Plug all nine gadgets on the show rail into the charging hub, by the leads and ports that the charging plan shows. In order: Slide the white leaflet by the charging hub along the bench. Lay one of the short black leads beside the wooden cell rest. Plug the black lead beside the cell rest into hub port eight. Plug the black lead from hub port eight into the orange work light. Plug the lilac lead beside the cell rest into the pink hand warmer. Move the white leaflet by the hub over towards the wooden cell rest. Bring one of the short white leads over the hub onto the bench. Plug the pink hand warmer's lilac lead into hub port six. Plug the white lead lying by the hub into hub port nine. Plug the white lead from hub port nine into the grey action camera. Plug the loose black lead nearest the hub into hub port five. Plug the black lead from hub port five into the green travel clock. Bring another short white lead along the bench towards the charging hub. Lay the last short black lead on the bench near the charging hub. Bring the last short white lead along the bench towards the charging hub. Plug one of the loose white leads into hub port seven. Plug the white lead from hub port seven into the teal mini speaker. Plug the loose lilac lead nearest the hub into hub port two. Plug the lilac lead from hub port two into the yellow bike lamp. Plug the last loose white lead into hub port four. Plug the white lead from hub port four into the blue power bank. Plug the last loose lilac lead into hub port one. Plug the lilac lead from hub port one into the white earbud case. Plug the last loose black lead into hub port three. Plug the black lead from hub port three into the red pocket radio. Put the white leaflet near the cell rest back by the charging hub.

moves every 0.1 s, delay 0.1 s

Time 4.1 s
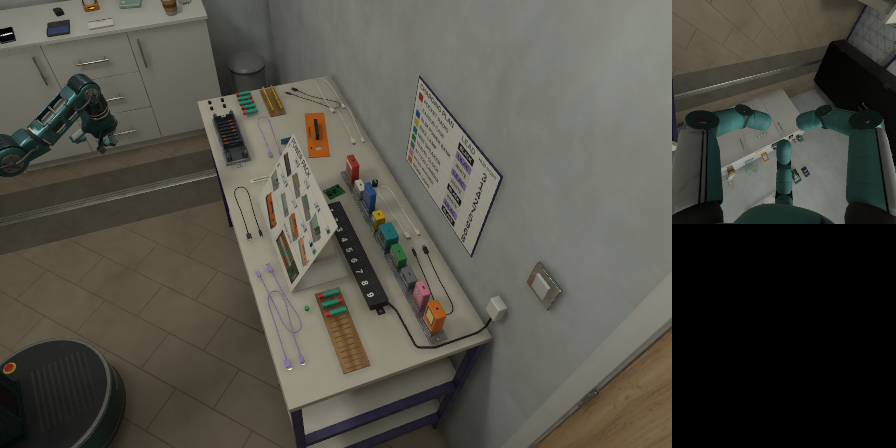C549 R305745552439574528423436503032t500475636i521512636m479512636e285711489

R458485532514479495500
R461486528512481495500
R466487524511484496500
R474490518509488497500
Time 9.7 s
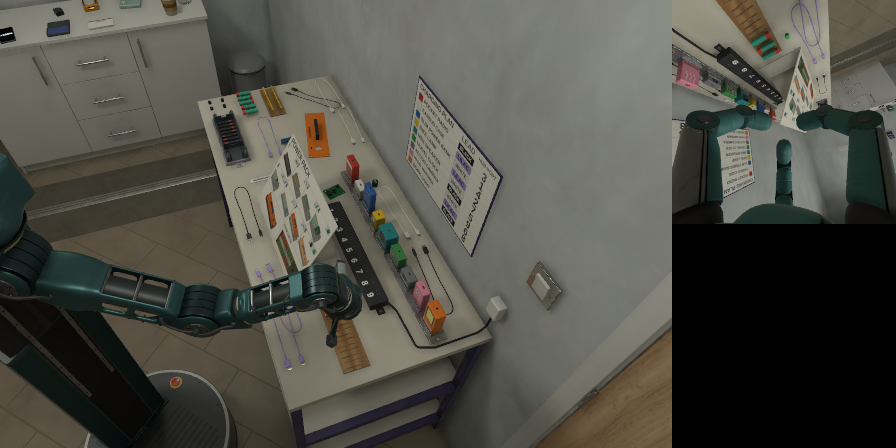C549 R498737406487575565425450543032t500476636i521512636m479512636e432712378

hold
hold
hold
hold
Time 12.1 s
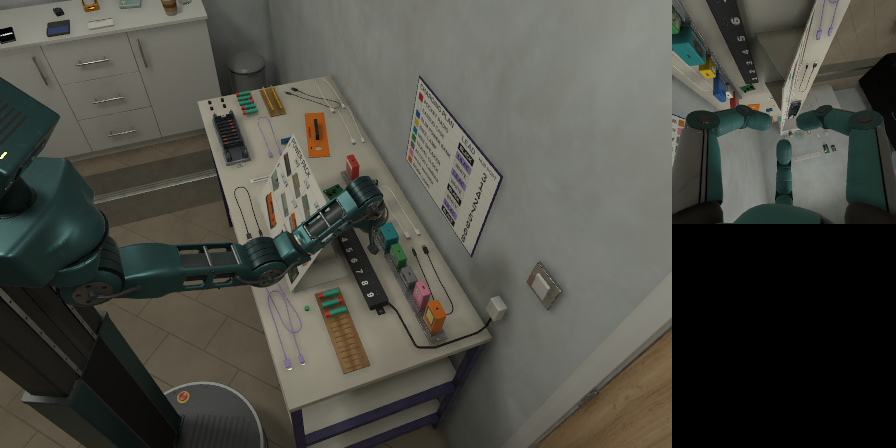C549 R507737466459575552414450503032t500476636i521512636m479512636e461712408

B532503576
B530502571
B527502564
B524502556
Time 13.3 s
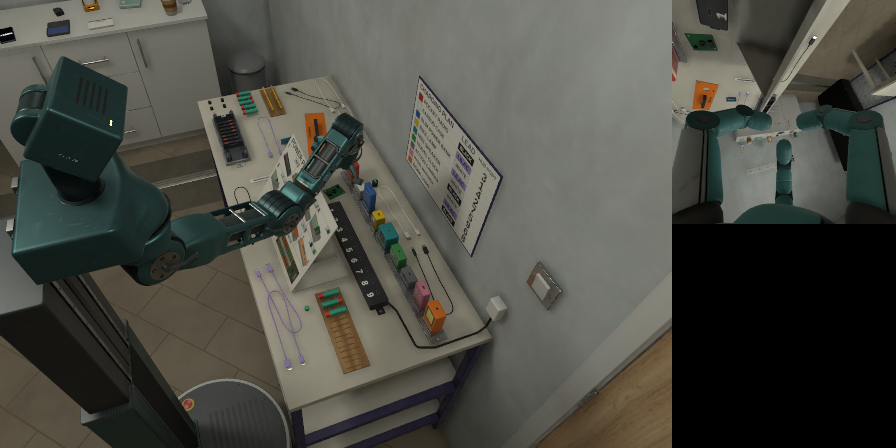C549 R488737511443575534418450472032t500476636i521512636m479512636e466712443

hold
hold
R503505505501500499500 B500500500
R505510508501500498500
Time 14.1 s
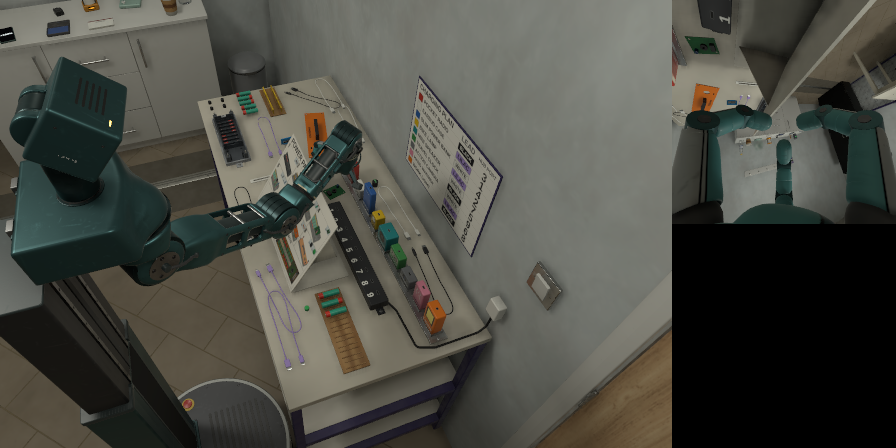C549 R488745513443575533418451471032t500476636i521512636m479512636e464714443

R496509499
R498504499500500500500
hold
hold
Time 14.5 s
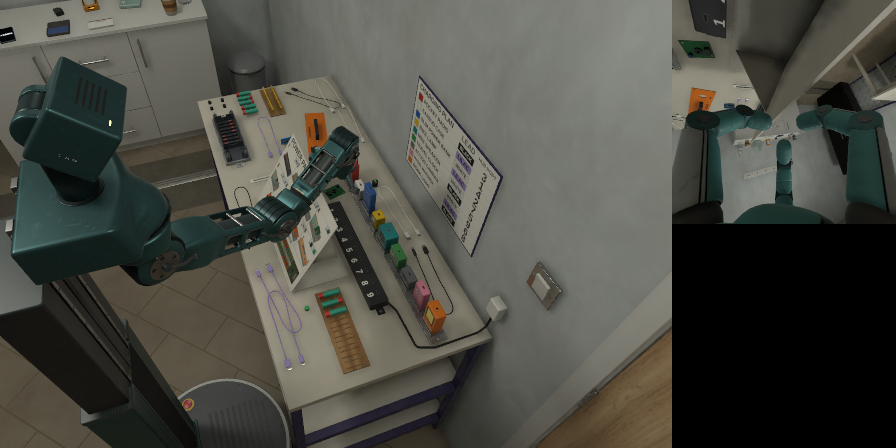C549 R486749513443575533418450471032t500476636i521512636m479512636e463716442

R500501500
hold
R499502500
R495509498
R490517496
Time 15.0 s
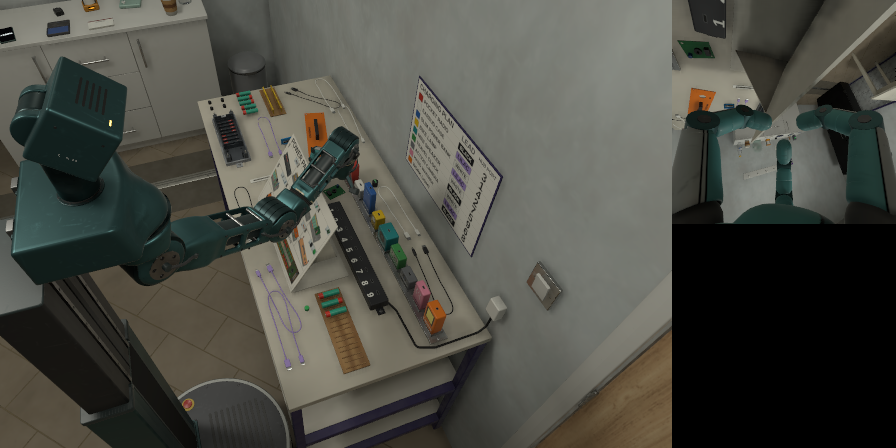C549 R486749513443575533418450471032t500476636i521512636m479512636e463717442

R488520495
R490518496
R493513498
R496508499
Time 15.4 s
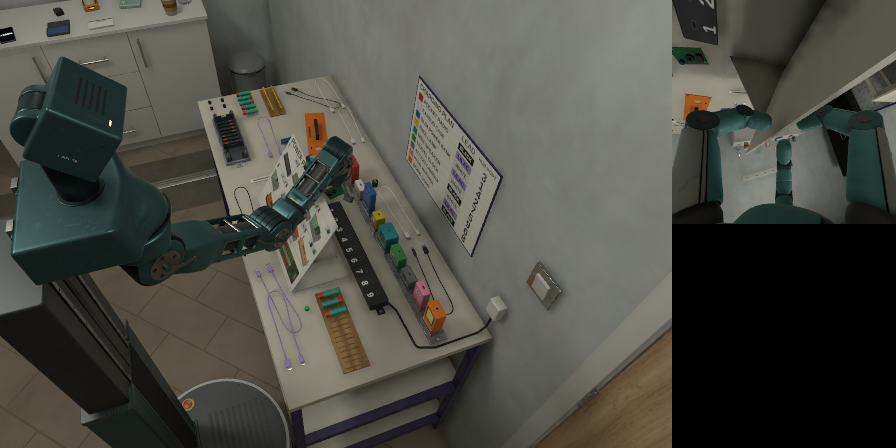C549 R482756512443575533418450471032t500476636i521512636m479512636e459723439

R498503500
hold
hold
R500500499
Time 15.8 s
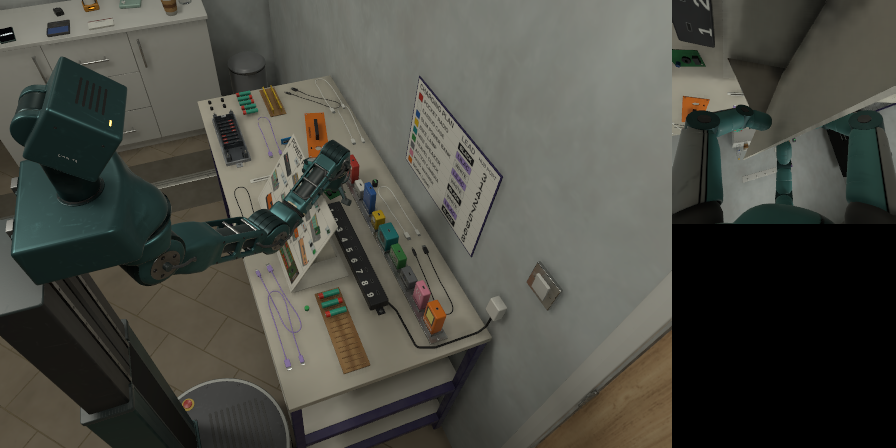C549 R480759511443575533418450471032t500476636i521512636m479512636e458725439

Rt500502500i498499500m502499500
Rt500505500i496498500m504498500
hold
Rt500504500i496498500m504498500
Rt500503500i496498500m504498500
Rt500503500i496498500m504498500
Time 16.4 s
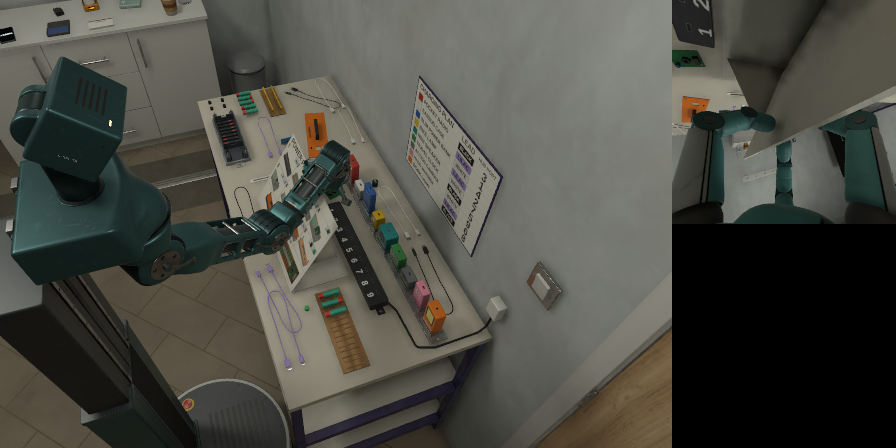C549 R481759511443575533418450471023t500481636i517510636m483510636e458725439

Rt500504500i496498500m504498500
Rt500504500i496498500m504498500
Rt500504500i496498500m504498500
Rt500499500i496498500m504498500
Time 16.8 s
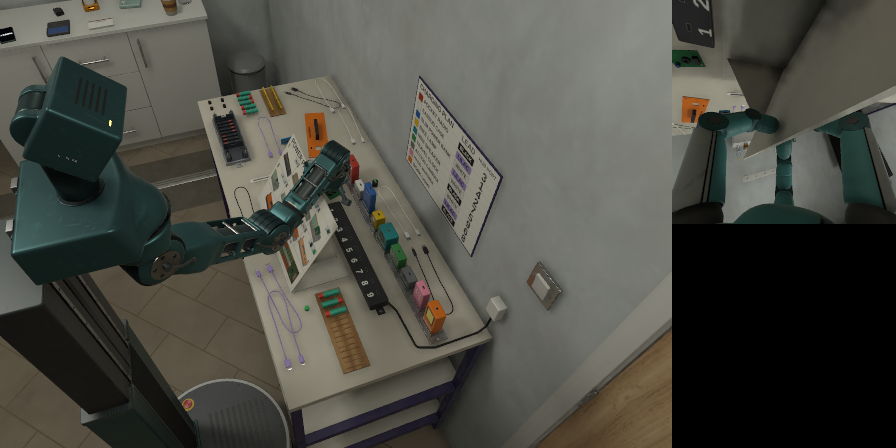C549 R481759511443575533418450471014t500485636i513508636m487508636e458725439

Ri496498500m504498500
Ri496498500m504498500
Ri496498500m504498500
Ri496498500m504497500
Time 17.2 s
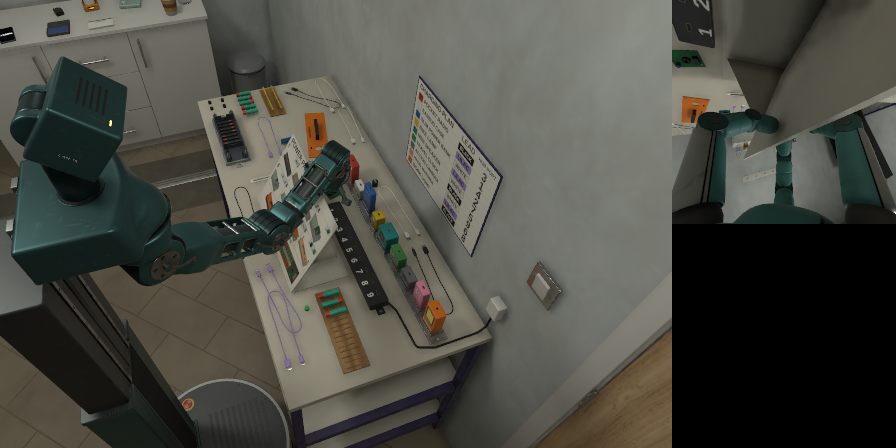C549 R481759511443575533418450471007t500484636i509505636m491505636e458725439

Rt500502499i498499498m502499498
Rt500508496i492495493m508495493
Rt500505500i496498499m503498499
Rt500502499i495497497m504497497
Rt500506495i488493490m512493490
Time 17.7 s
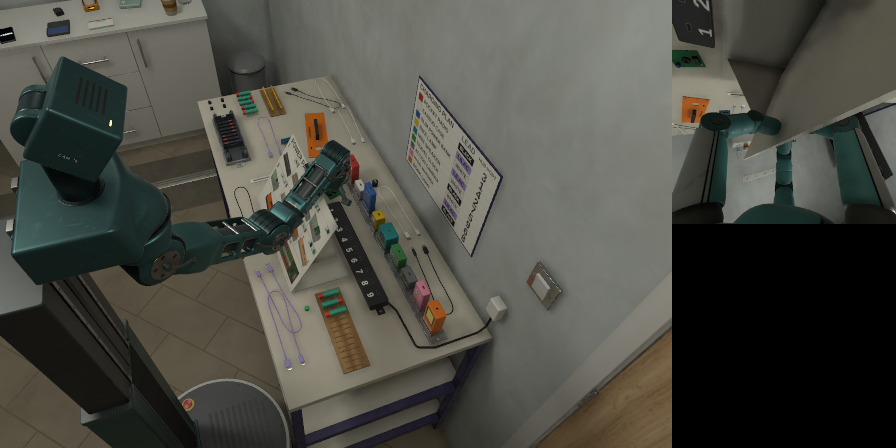C549 R481759511443575533418450471003t500487636i507504637m493504637e458725439

Rt500512490i481489481m519489481
Rt500514489i481489480m519489480
Rt500514490i480489481m520489481
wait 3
Rm520489480
R500500501
R499500502
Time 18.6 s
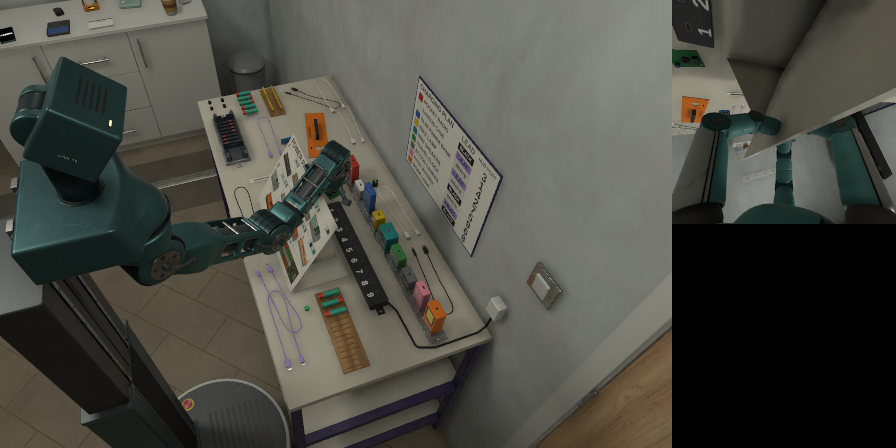C549 R481759511442575533419450471000t500488635i506503636m494503636e458725439

R498500505
R496500509
R494500513
R492500516
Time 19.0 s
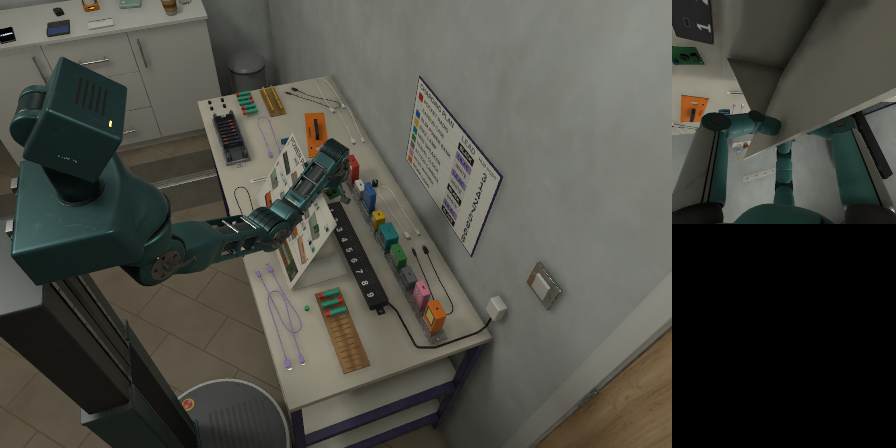C549 R479759514442575533419450471000t500488635i506503636m494503636e458724440

R491500518
R491500519499500500500
R491500519
R492499517
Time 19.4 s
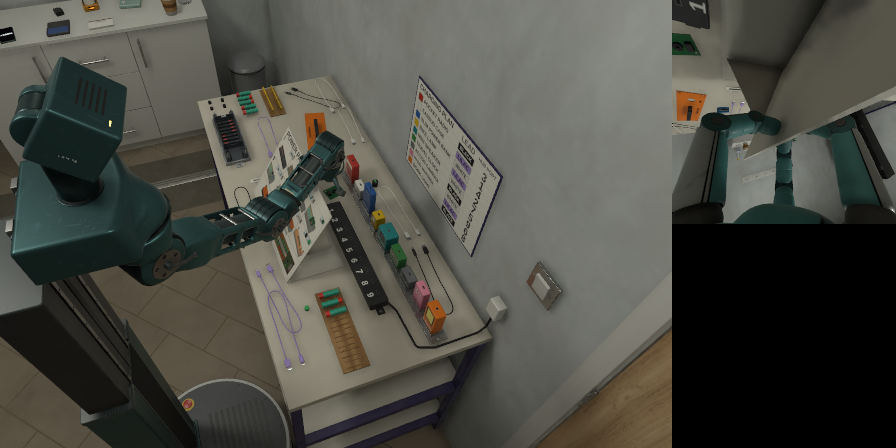C549 R476759521442575532419449471000t500488635i506503636m494503636e457719444

R494499514
R495499511t500514489
R497500506
R499499503501500499500
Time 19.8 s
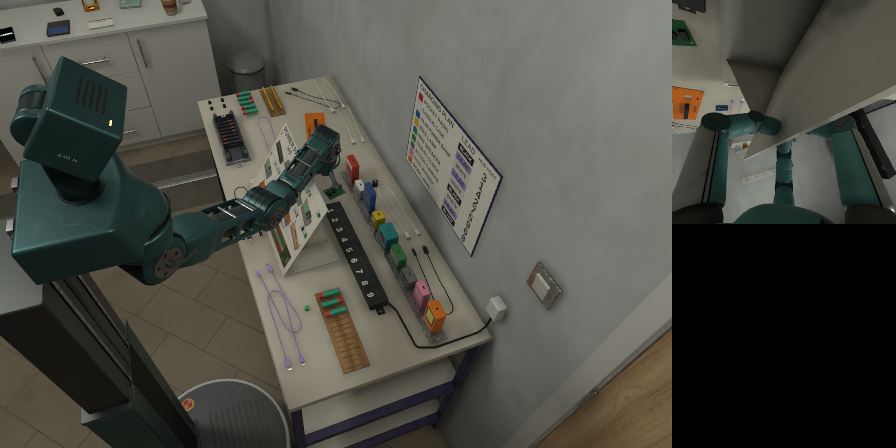C549 R473759527442575532419449471000t500488635i506503636m494503636e456715449

hold
hold
R500500500500500500500
hold
hold
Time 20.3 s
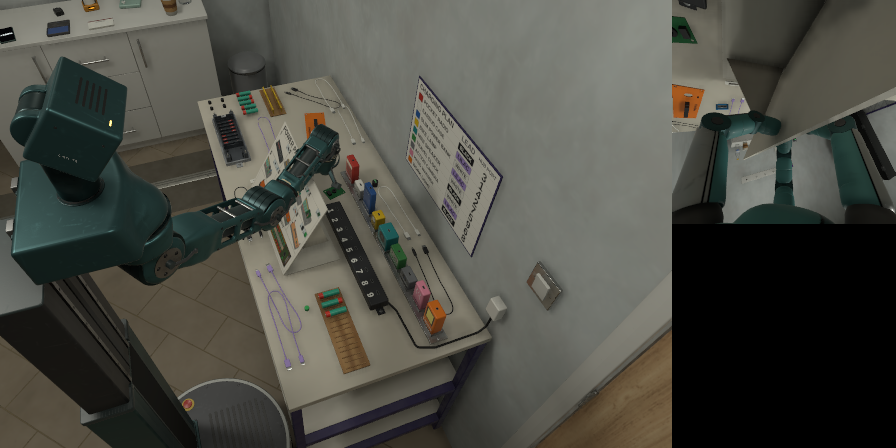C549 R473759527442575532419450470000t500488635i506503636m494503636e456714449

Rt500511492i485491486m516491486
Rt500504498i494497496m506497496
Rt500499500i500500501m499500500
Rt500498500i501501500
Rt500498500i502501500m498501500
Rt500498499i502501499
Rt500495499i506503499m494503499
Rt500490500i510506499m490506499
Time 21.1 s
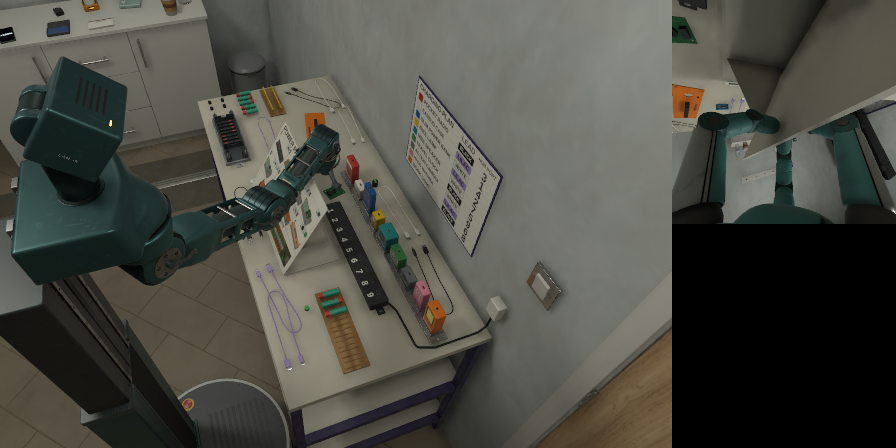C549 R473759527442575532419450470006t500485636i508505637m492505637e456714449

Rt500493501i509505500
Rt500498501
Rt500503501
hold
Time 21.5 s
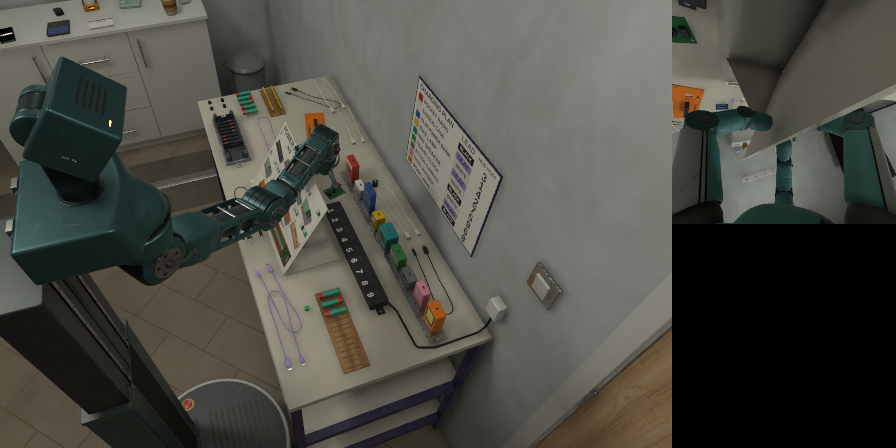C549 R473758527442575532419450470025t500477636i517510636m483510636e456714449

hold
hold
hold
R502496500
R504492501
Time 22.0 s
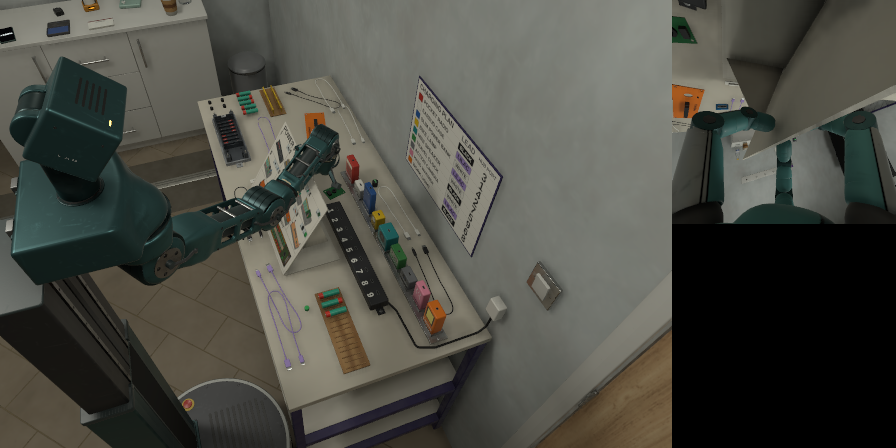C549 R473759527442575532419450470024t500480637i518510636m482510636e456714449

R508486502
R510483503
R511480504
R509482504
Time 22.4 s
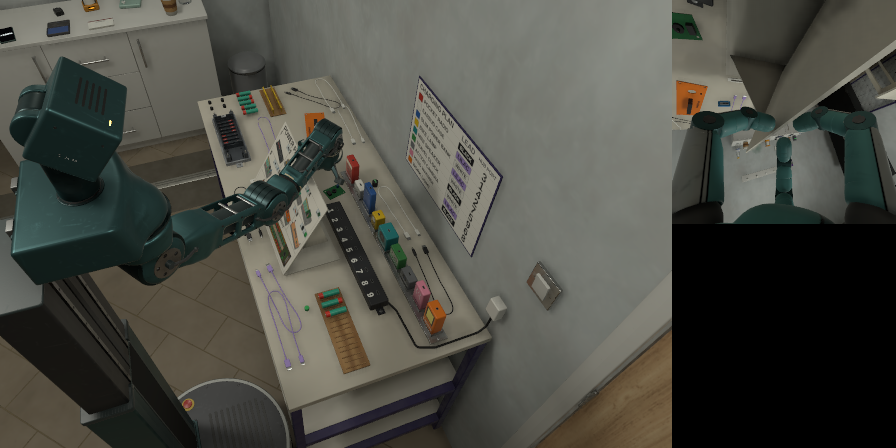C549 R476754528442575532419450470024t500480637i518510636m482510636e458710450

R506489502
hold
hold
hold
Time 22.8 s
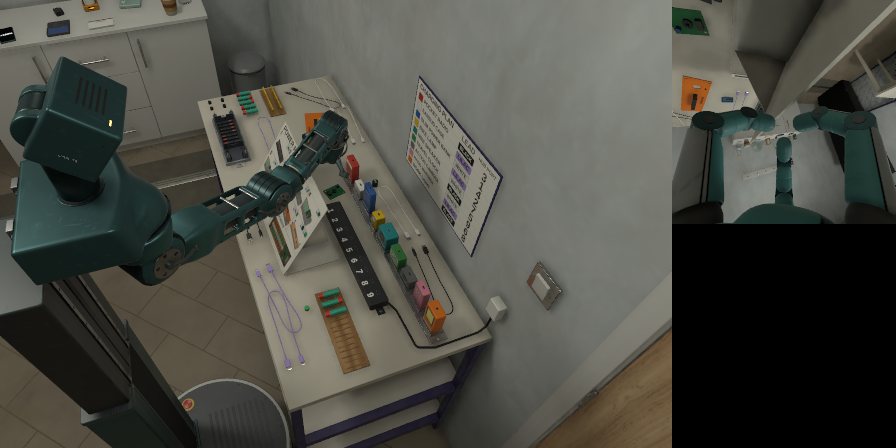C549 R479749529442575532419450470024t500480637i518510636m482510636e460705452

R509497496499500498500t500505500i496498500m504498500
R521493490498500496500
R535488483498500494500t500505500i496498500m504498500
R544487477498500492500t500501499i498499499m502499499
R549486474497501491500t500505497i493496496m507496496
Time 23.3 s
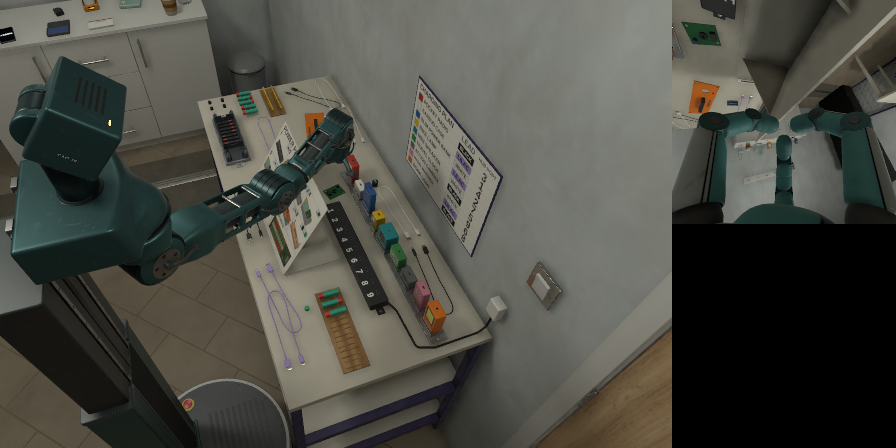C549 R486746525446578530416453471016t500485637i514508636m485508636e463702451

R548487472497501490500t500500499i499499499m501499499
R547488472497501490500t500503498i495497497m505497497
R547489471497501490500t500498501i502501502m498501502
R546489471496501490500
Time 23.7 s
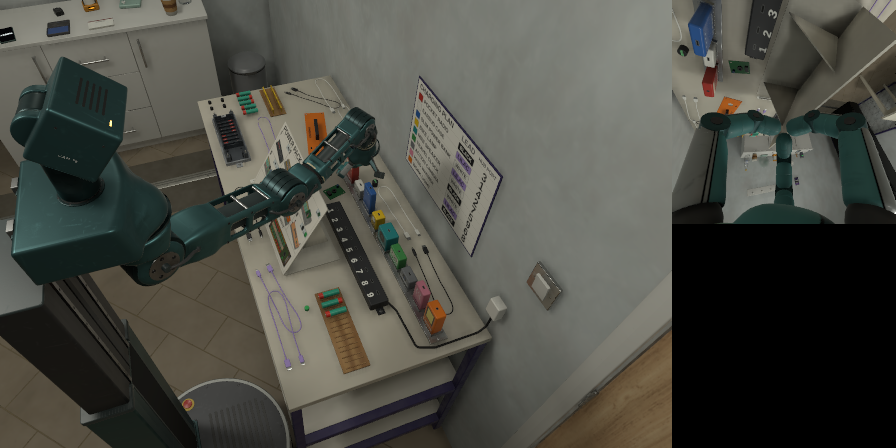C549 R507741514457586528410464474009t500487635i511506634m489506634e471697446

R545489469496501490500t500498502
R545489468496501490500
R544489468497501490500
R543489467497501489500
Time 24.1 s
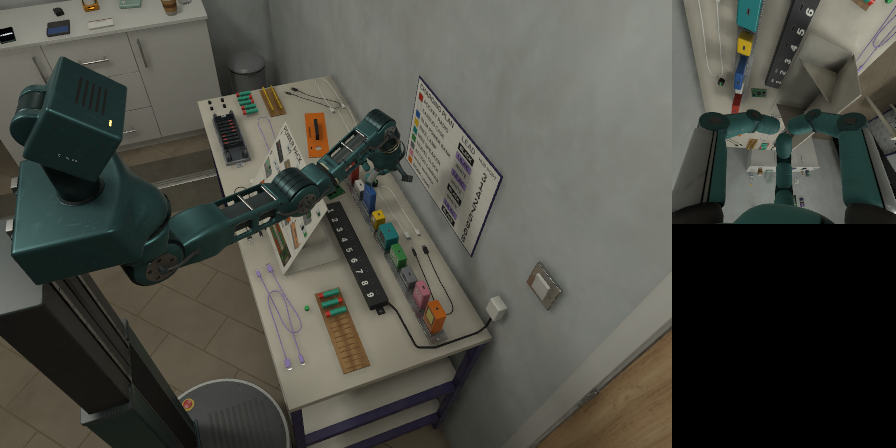C549 R526737501470593523406476477012t500486636i512507636m488507636e477692441

R543489466496501489500
R542489465496501489500
R541488465496501489500
R540489463496501489500
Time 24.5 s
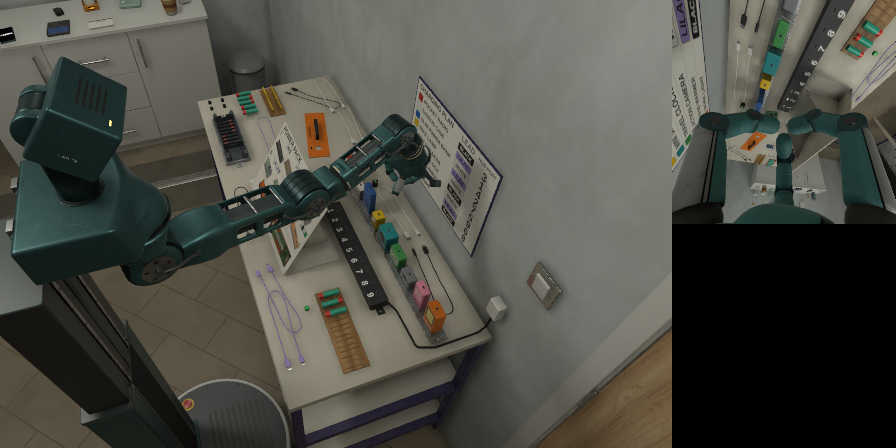C549 R545732487485597519403489479012t500485636i512507636m488507636e483688435

R540487463496502489500
R539487463496502489500
R539487462496501488500
R538487461495501488500
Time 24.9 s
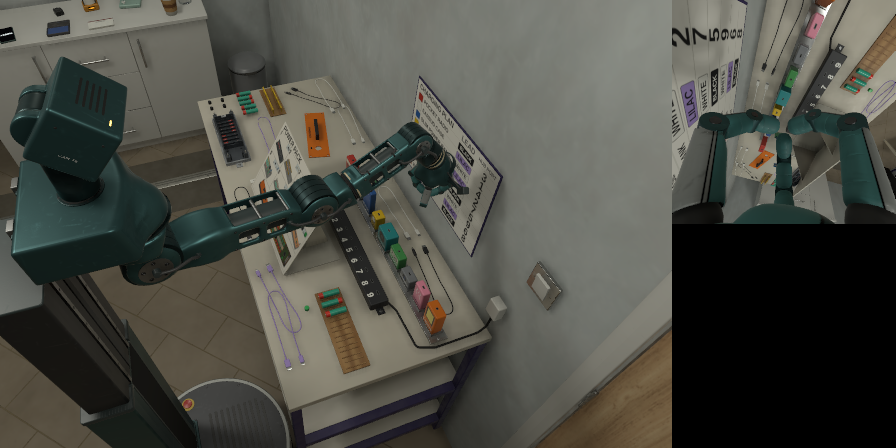C549 R562727471501599513402503481012t500485636i512507636m488507636e488685428

R537487460495502488500
R536486460496502488500
R534486460496502489500
R530487464496501490500
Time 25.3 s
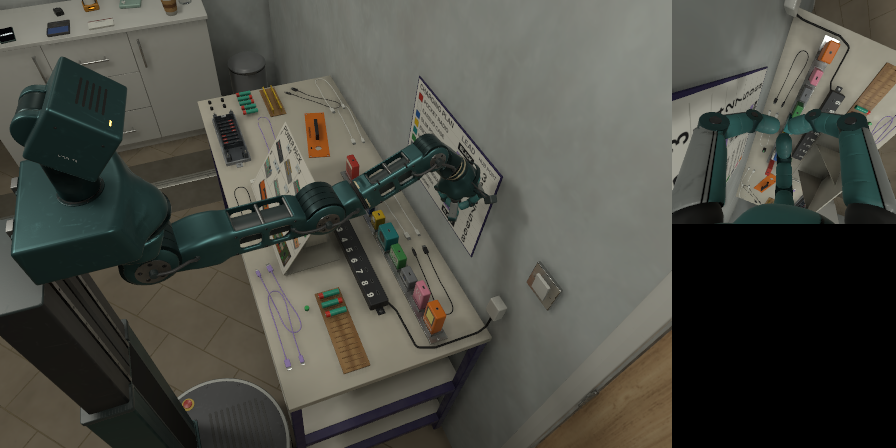C549 R578722454517598507403518482012t500485636i512507636m488507636e492684421

R525489469496501491500
R518492477497501492500
R513493484498501494500
R507497491
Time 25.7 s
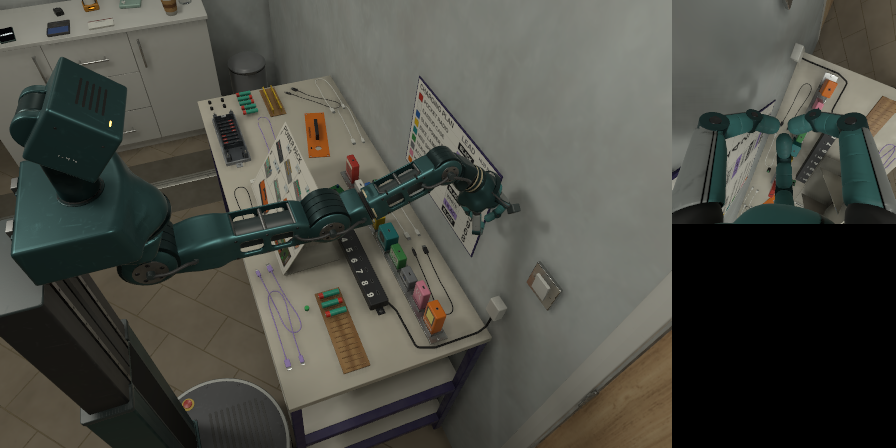C549 R589717441530595501406530482012t500485636i512507636m488507636e494682415

R503499497499500499500
hold
hold
hold
